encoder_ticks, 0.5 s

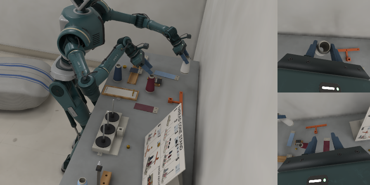R joints 69 60 -51 132 58 -86 -127, 474 -213 295, 70 12 -70, 16 -99 0, 48. L joints 74 26 -67 77 -132 68 38, 680 125 194, 64 -12 -76, -18 -98 0, 43. Torso joints 398. Base. Camera 582 -1741 1283, -8 79 -60, 98 17 9
2837,2731,1467,3547,2708,1068,608,48,2887,2344,1282,2921,541,2822,2485,43,398,0,0,2048

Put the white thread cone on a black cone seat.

2836,2734,1468,3548,2709,1069,608,48,2887,2343,1282,2922,540,2823,2486,33,398,-3,-11,2048
